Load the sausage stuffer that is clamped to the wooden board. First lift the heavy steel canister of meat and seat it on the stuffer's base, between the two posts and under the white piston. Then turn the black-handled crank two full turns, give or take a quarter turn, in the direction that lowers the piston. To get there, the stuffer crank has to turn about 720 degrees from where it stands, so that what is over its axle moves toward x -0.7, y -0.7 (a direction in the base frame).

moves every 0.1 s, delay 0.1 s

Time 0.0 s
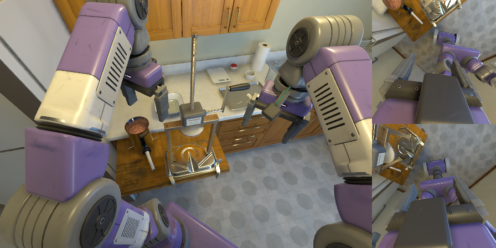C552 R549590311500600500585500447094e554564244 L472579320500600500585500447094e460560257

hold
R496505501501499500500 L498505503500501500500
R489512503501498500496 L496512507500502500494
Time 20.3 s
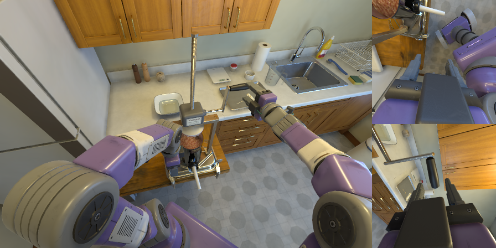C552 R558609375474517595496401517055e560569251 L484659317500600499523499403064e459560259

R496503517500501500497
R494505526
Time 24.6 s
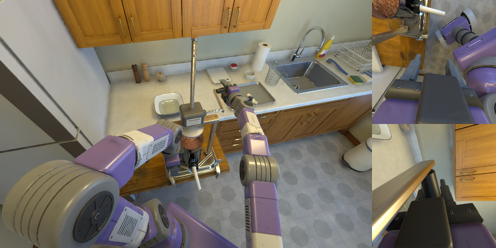C552 R546638424475517595497401516032e551618294 L484660316500600499523499403064e459560259

R508454468
R510460460e502442466
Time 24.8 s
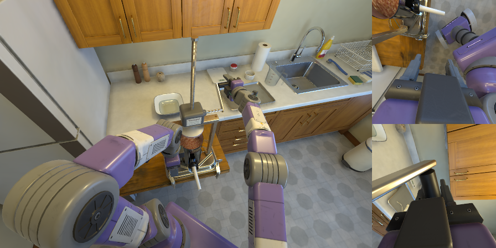C552 R547627420475516595497401516032e551607290 L484660316500600499523499403064e459560259

R511469454
R513477450
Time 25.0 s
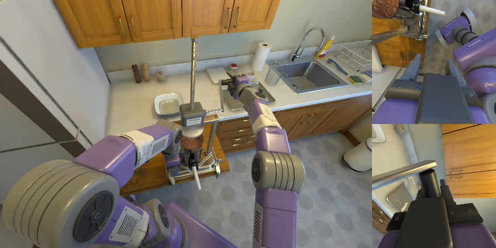C552 R549618412475516596497401516032e552595283 L484660316500600499523499403064e459560259

R513488447
R513497445
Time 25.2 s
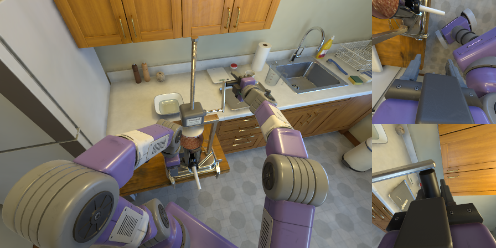C552 R551614402475517595496401516032e553585275 L484659316500600499523499403064e459560259

R513509446
R513520449
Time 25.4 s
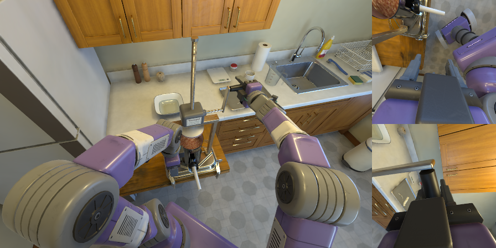C552 R553613391475516596497401516032e555577266 L484659316500600499523499403064e459560259

R511531454
R510541460
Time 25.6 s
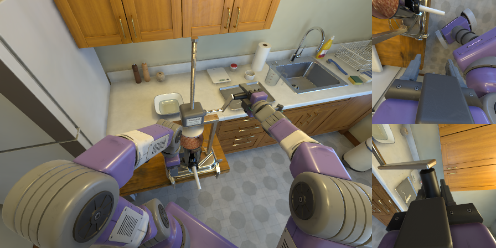C552 R556615381475516596497401515032e556573260 L484659317500600499523499403064e459560259

R508550470e502502503
R506557479e500510515
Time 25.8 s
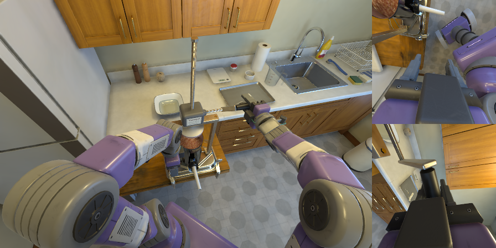C551 R558622373475515596497401515032e558571257 L484659317500600500523499403064e459560260

R503559490e500517526
R501560499e500524534
